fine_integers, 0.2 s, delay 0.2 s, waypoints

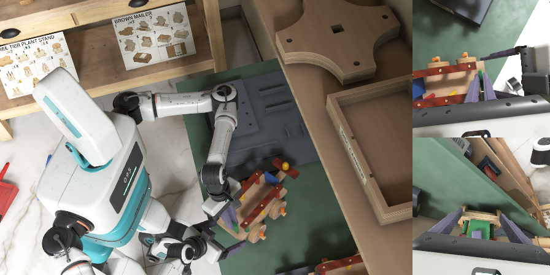R 421 22 61, 31 65 -70, -91 42 0, 110. L 434 38 112, 16 -8 -98, -43 -90 1, 11. Base. Camera 735 -601 1587, -27 52 -81, 95 30 -12
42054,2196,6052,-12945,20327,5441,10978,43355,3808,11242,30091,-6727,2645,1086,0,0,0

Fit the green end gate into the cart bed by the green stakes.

42029,2142,6100,-12859,20202,5522,9973,43353,3805,12042,30147,-6739,2775,1883,-11,8,1
